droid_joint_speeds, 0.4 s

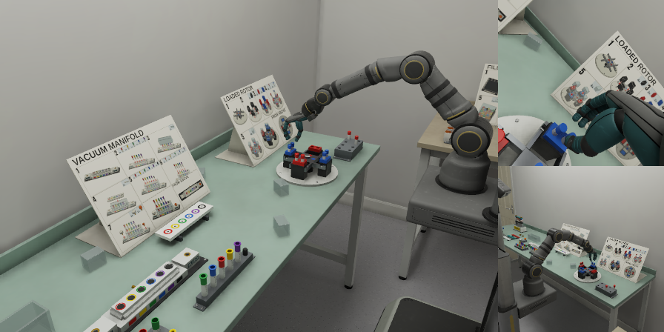R joints 1 38 1 83 -4 19 4, 650 7 932, 7 0 -100, 100 -3 7, 23, tips 13 22 104, 20 57 106, 5 57 106. Torso joints 531. Base. Camera 2 1340 1523, 48 -76 -43, -85 -53 -1

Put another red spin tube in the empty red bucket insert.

[-0.65, -0.21, -1.09, 0.42, -0.25, 0.15, 1.24, 0.72, 0.000, 0.000, 0.000, 0.000, 0.000, 0.000, 0.000, 0.000, 0.000, 0.000, 0.000, 0.000, 0.000]
